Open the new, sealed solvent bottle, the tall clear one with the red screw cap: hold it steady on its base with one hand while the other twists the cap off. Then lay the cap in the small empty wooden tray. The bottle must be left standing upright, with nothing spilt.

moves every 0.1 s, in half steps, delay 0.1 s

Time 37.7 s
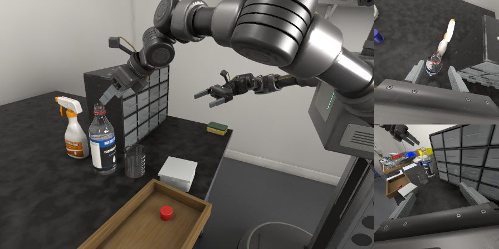C525 R524576468417525451449500586110e620574552 L450553395434573520529500596060e533500334

L536460489
L523474493
L512488497
hold
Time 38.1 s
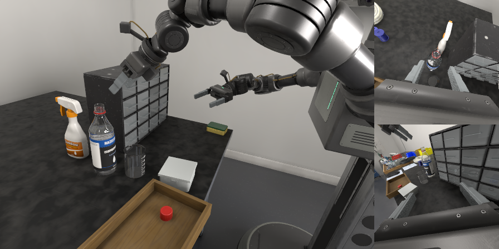C525 R524576468417525451449500586110e620574552 L457546393435573520529500596060e537494329

hold
hold
hold
hold
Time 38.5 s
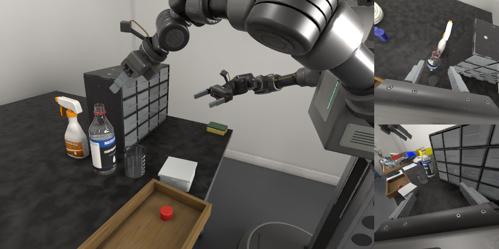C525 R524576468417525451449500586110e620574552 L457546393435573520529500596060e538494329

hold
hold
hold
hold
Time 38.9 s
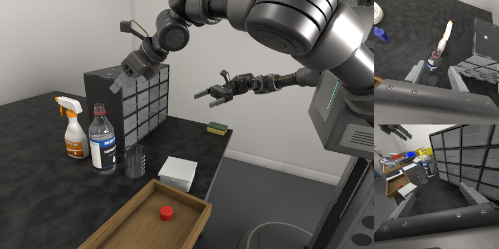C525 R524576468417525451449500586110e620573552 L457546393435573520529500596060e538494329

done
